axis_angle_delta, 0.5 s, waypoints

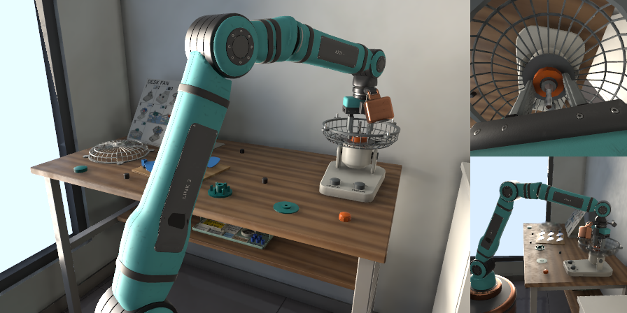R 639 -527 148, 0 0 -100, 7 -100 0, 47. Base. Camera -497 -292 441, 94 14 -32, 14 -99 0

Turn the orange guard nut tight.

position: -0.1 0.1 0.1; rotation: 0.03 0.03 -1.00 1.9; gripper: 7.6
base: 0.0 0.0 0.0
